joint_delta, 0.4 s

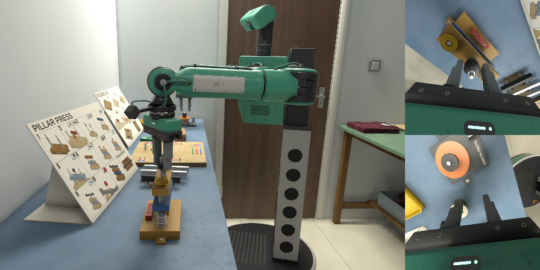R joints 85 64 -87 112 -92 90 140, 526 -336 120, -1 0 -100, -100 4 1, 40. L joints 84 113 -82 88 92 -92 27, 266 798 169, 0 0 -100, 78 -62 0, 37. Torso joints 627. Base. Camera 6 1505 431, 21 -95 -24, -98 -22 2

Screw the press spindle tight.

R501500501500501501500500 L487502508502504504999500 T499 B500500500
